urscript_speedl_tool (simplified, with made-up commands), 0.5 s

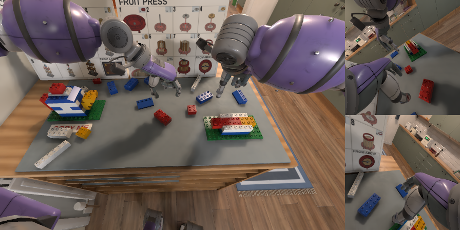R 193 329 341, 0 100 -1, 80 1 60, 73, tips 15 3 124, 24 91 126, 7 91 125, -10 40 66. L -25 342 327, 0 100 0, -99 0 -11, 35, tips 15 -17 124, 15 -90 125, 6 -44 74, -10 -40 67. Base. Head 15 55. Camera 434, 0 82 57, 100 0 0

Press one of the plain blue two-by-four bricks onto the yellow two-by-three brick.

right: speedl(in_tool([0.120, -0.038, 0.080, -0.01, -0.01, 0.18]), a=5)
right: rq_move(61)
right: set_thumb([0.000, 0.000, 0.000])
right: set_index([0.000, 0.000, 0.000])
right: set_middle([0.000, 0.000, 0.000])
right: set_ring([0.000, 0.000, 0.000])
left: speedl(in_tool([-0.090, 0.245, 0.010, 0.00, -0.01, -0.07]), a=5)
left: rq_move(255)
left: set_thumb([0.004, -0.053, -0.014])
left: set_index([0.004, 0.065, -0.010])
left: set_middle([0.000, 0.001, -0.005])
left: set_ring([0.000, 0.000, -0.008])
set_base([0.000, 0.000, 0.000])
set_head([0.00, 0.00])
